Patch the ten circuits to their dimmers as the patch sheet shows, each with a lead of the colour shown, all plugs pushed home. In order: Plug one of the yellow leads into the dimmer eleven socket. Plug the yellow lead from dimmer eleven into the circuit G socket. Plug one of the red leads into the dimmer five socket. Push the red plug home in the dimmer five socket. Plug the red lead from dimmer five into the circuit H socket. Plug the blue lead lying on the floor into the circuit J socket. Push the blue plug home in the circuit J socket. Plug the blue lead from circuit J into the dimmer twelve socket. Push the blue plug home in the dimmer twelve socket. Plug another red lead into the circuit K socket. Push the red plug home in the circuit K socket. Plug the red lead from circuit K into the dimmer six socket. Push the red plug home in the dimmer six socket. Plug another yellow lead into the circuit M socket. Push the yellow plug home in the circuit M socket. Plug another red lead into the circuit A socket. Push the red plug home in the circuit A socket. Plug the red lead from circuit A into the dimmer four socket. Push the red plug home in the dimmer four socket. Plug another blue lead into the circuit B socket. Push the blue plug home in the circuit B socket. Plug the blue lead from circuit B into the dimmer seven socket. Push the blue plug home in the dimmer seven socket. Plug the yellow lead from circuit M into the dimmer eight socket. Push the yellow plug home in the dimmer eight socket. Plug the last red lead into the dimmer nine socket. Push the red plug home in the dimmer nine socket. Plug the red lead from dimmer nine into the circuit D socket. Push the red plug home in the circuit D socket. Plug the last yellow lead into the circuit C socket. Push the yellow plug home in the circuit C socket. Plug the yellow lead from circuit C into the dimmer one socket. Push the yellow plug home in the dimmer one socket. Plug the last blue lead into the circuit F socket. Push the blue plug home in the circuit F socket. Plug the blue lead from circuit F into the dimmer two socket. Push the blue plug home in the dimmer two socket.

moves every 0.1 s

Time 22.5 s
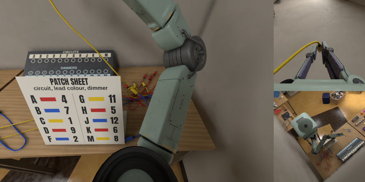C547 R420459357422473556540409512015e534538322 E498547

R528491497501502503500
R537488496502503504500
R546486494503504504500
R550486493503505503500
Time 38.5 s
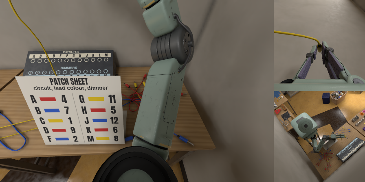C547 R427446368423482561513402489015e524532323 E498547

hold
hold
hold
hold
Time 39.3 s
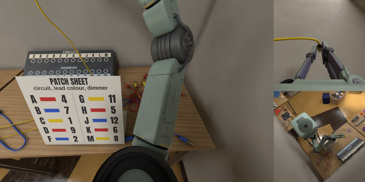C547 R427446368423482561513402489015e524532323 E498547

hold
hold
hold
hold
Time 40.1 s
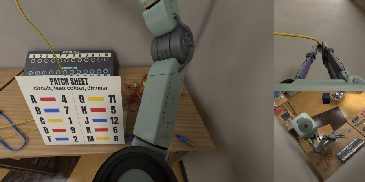C547 R427446368423482561513402489015e524532323 E498547

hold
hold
R500505500
R502511499
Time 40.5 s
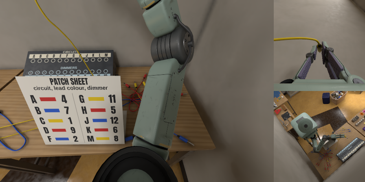C547 R427447368423482561513402489015e524532323 E498547

R506521498502501500500
R511529497505501500500
R521535497510503499500e529539506
R530537497515504499500
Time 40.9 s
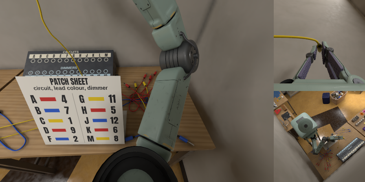C547 R432459367425477562513403480015e534544325 E498547

R537536496519505499500
R540533495521505499500
R541531494521505499500
R542531494520504499500
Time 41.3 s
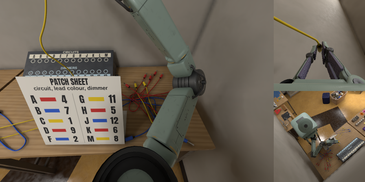C547 R447472364429462559509411454015e549568322 E498547

R543533495514502498500
R544535495506500498500
R542536495496497498500
R538537496487495497500
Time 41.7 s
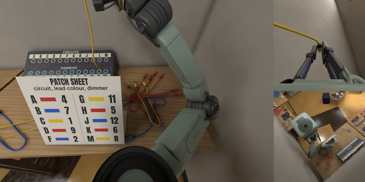C547 R468489361428456554507418443015e565586307 E498547

R530534497479494497500
R522531497475494497500
R513527498474495498500
R509525499473496498500
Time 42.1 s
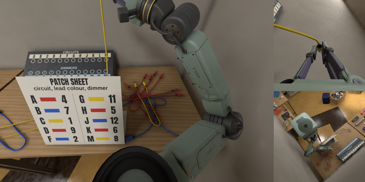C547 R478502360423475559508405470015e575586293 E498547

R505524499473497499500
R502524500473498500500
R498524501472499500500
R495524501472500501500
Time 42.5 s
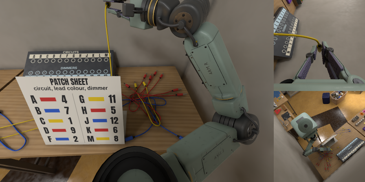C547 R479514359421503561509402516015e578579288 E498547

R492523500473501502500
R489524501473502503500
R485525502474504504500
R481526503475506506500
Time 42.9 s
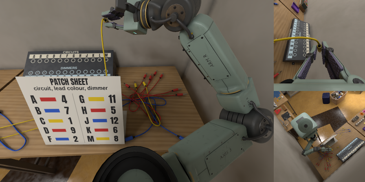C547 R474525360422523558515417554015e579570286 E498547

R477527504477508507500
R472530505477509508500
R467533506481508508500
R463536508484508507500
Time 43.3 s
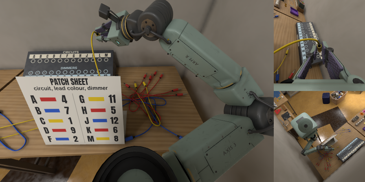C547 R464536362425533558530439573015e577561288 E498547

R461539510488507506500
R462541511492505505500
R467543512495503503500
R475542513e487505521
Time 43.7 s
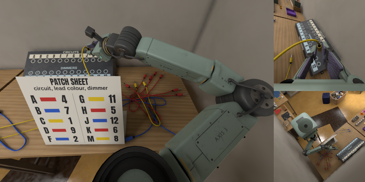C547 R446556368428537559541455579015e571555296 E498547

R484536512
R491528510
R495520507500500500500
R499514505
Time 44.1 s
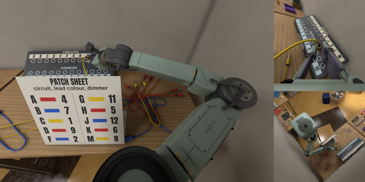C547 R441569372428536559542455579015e568561302 E498547

R500508503
R500503501
hold
R500500500
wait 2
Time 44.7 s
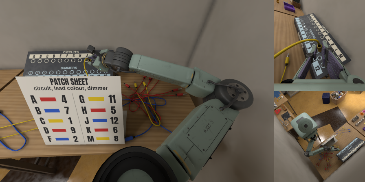C547 R441571373428536559542455579015e568563303 E498547

R500503502499501500500
R499507505498501499500
R499511507
R499515509499501498500
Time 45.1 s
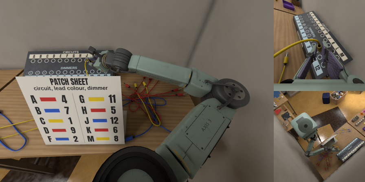C547 R441575376429538559542456580015e567563304 E498547

R499519512498501498500e494503507
R499521513498501499500e496506506
R500522513
R500520511
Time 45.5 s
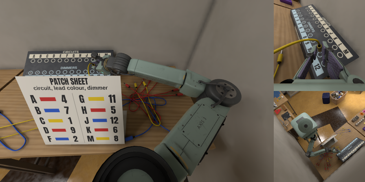C547 R441583380430541558542457580015e566566307 E498547

R500516509
R499513507500500499500
R500510506
R500509505
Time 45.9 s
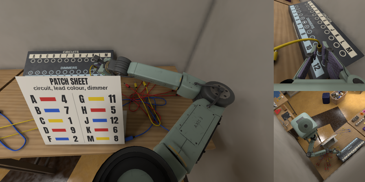C547 R441590384430541558542457580015e565570308 E498547

R501510506
R501512507
R502513507
R503516508
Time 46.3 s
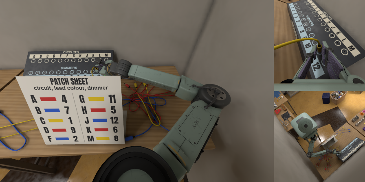C547 R441593387429540558542457580015e564574309 E498547

R503515508
R503519510
R502521512e497501504
R502520511
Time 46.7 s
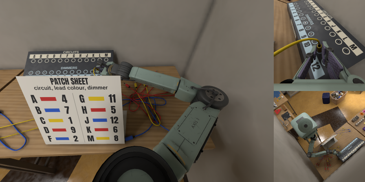C547 R441596388428538558542457580015e564577309 E498547

R502516508
hold
hold
hold
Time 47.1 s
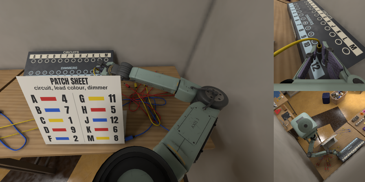C547 R441596389428537558542456580015e564577310 E498547

hold
hold
R502511505
R501505503
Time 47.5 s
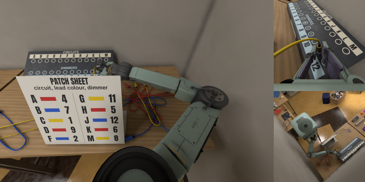C547 R441596388428538558542456580015e564577309 E498547

R500503501
R500501501498501498513
hold
R500501500
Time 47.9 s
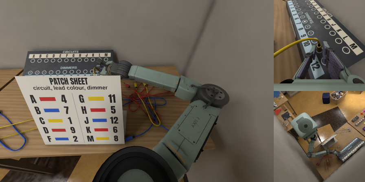C547 R441596388430541558542457580022e564574309 E498547

hold
hold
R500500500
R501500500
R504498497
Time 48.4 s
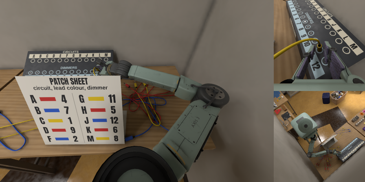C547 R441596388430541558542457580028e564574309 E498547

R509495492
R517490484
R525485476499501500500
R531479468496503502500e525481463
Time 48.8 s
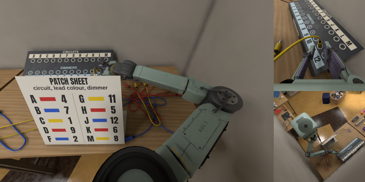C547 R448591381430541559542458580028e570571302 E498547

R533477464491505504500
R527479467483509506500
R518484475477513508500
R512487481474515509500
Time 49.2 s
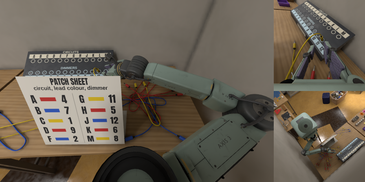C547 R460583367434548558556480580028e578563287 E498547

R509488484473515508500e500477492
R508489486473515508500
R506491487473515507500
R505492488473515507500
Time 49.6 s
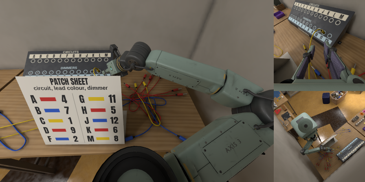C547 R463578361440562550574519565028e577554284 E498547

R505491489473515506500
R504492489473515505500
R503492489473515505500
R503492489474515505500
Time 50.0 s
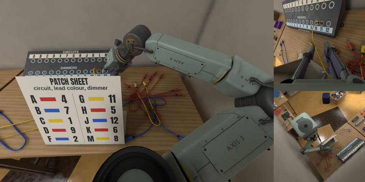C547 R465575356444575535582547533028e574546285 E498547

R503491489474515505500
R502491489474515504500e493495509
R501492489473515503500e493501514
R500492490474516503500e493496510
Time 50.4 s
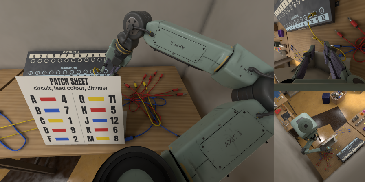C547 R466571351444581520582557497028e571543289 E498547

R498491489474516503500e493497510
R497491489474517503500e493501511
R494492491475518502500e493498509
R490492493477520501500e492498511
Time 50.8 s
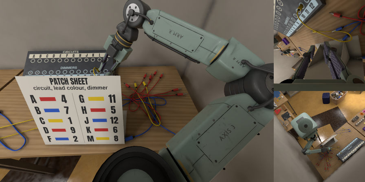C547 R464566346442582500571550449028e568541292 E498547

R485495494479522499500e491500514
R480500499481524498500e488504519
R477504503483525496500e485500520
R476509505484525494500e481498522
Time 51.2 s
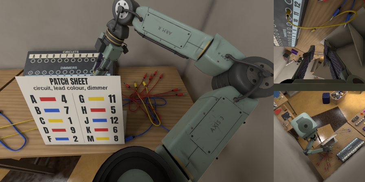C547 R456566345444583496547528416028e563542300 E498547

R476512507485525493500e478500524
R476516508484526492500e476492520
R478518508484525492500e475484514
R479521509485526492500e476491516
